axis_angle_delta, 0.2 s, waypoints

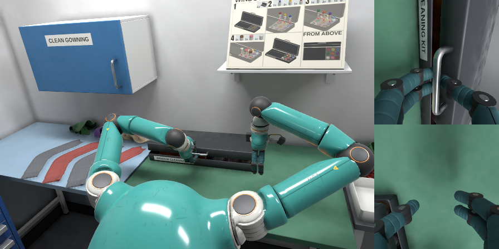R 397 -233 132, 9 0 -100, -100 1 -9, 49, tips 0 -34 146, 12 33 147, -12 33 147. L 503 55 81, 71 -2 -70, 70 -1 71, 1, tips 0 10 145, 12 -7 146, -12 -9 145. Base. Camera -465 -302 698, 85 33 -42, 33 -94 -8

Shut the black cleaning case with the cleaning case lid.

right position: -0.1 0.0 0.0; rotation: -0.25 -0.97 0.08 0.1; gripper: 5.0; index: 0.0 0.0 0.0; middle: 0.0 0.0 0.0
left position: -0.4 -0.1 0.1; rotation: 0.29 0.69 -0.67 0.3; gripper: 0.0; thumb: 0.0 -0.8 -0.4; index: 0.0 0.5 -0.3; middle: 0.0 0.6 -0.2
base: 0.0 0.0 0.0
